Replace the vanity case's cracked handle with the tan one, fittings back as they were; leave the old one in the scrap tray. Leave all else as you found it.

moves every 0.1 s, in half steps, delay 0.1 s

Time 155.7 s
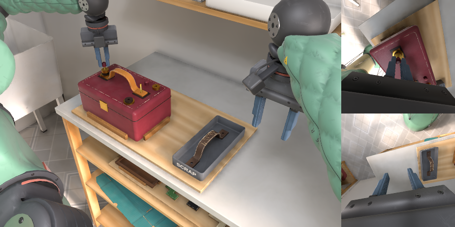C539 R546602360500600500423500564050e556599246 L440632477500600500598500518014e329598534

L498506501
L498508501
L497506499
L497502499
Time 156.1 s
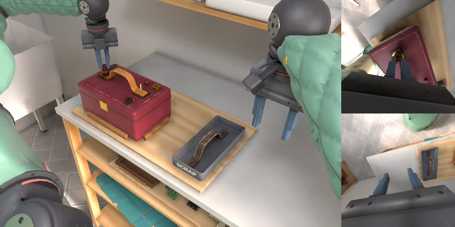C539 R546602360500600500423500564050e556599246 L440634478500600500598500518014e329599534

hold
hold
L497498499
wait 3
L498498501500500500510
L498498501500500500507
hold
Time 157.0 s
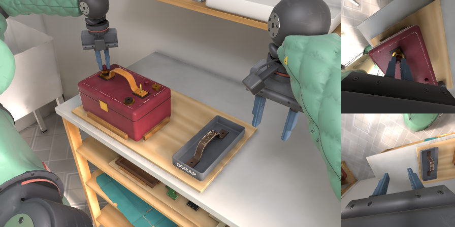C539 R546602360500600500423500564050e556599246 L440635478500600500598500518014e329599534

L497498499
L497494499
L497486499
L498480501
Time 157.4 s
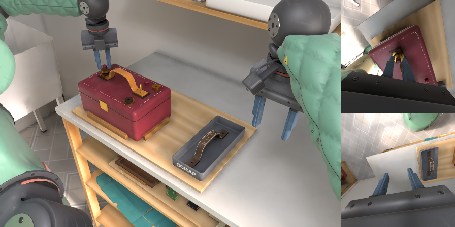C539 R546602360500600500423500564050e556599246 L439634477500600500598500518021e329599534

L498480501
L497484499
hold
hold
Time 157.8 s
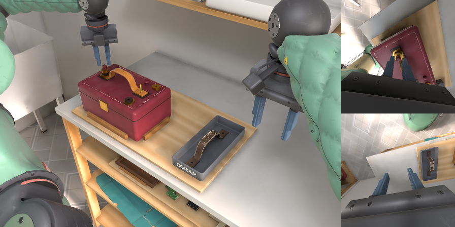C539 R546602360500600500423500564050e556599246 L440631477500600500598500518021e329598534

L497498499500500500479
hold
hold
hold
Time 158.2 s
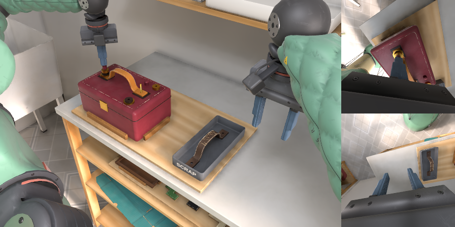C539 R546602360500600500423500564050e556599246 L439631477500600500598500518000e329598534

L498498501
L498506501
L497516499
L497522499
L497528499
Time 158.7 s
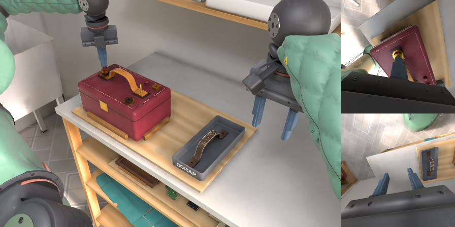C539 R546602360500600500423500564050e556599246 L440632477500600500598500518000e329599534

L497530499
hold
L498520501
L497508499
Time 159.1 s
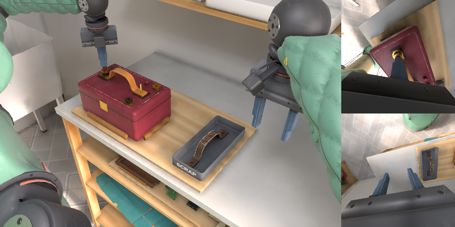C539 R546602360500600500423500564050e556599246 L440632477500600500598500518000e329599534

L497496499
L497488499e502490499
L497486499
L495488498
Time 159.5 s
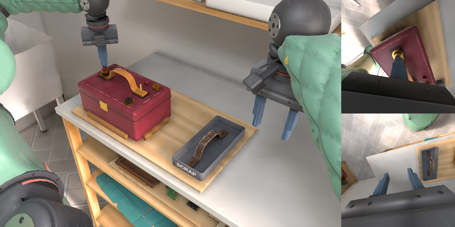C539 R546602361500600500423500564050e556599246 L440631478500600500598501518000e330598534

hold
hold
L506490492500496500540
L512482479500488500540
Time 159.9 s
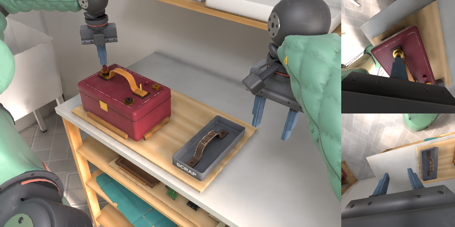C539 R546602360500600500423500564050e556599246 L440630477500600500598500519000e329597534

L524486460500478500540
L536492439500468500522
L549498422500458500500e596452503
L558498410500452500500e611442497
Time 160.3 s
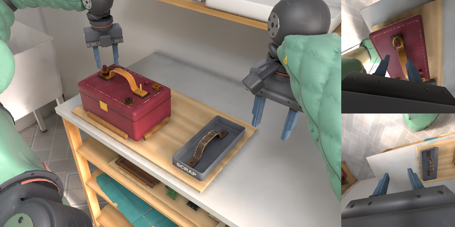C539 R546602360500600500423500564050e556599246 L446628467500600500593501537045e339592535

L559498408500450500500e618442491
L555498409499452498500e616446485
L548498420499458498500e602452482
L537502436499466498500
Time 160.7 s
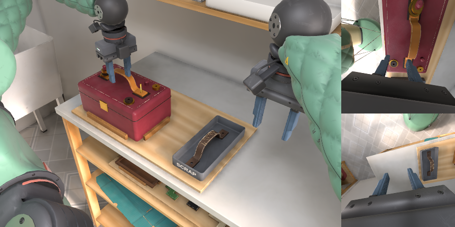C539 R546602360500600500423500564050e556599246 L459628448500600500574500567045e363579533

L523516462499478498500
L511532482499488498500
L502540493
L497538497498498501500
